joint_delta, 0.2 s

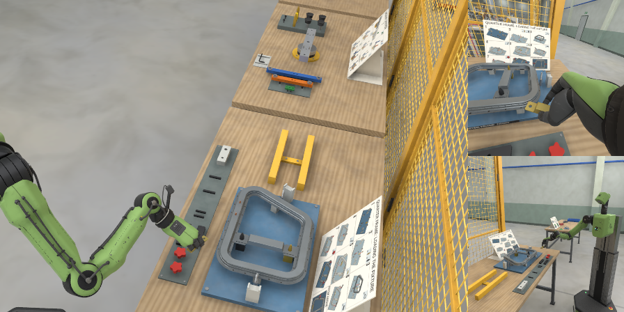R joints 4 43 112 -92 102, 495 -459 123, 45 -5 -89, 5 -100 8, 7, tips 16 31 124, 16 61 125, 6 44 63, -10 42 56. Torso joints 777. Base. Camera -286 -1246 1403, 59 50 -63, 70 -71 8

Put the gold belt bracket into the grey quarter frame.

R502499498500499493t501512497i502489496m500500500r500499500 B500500500
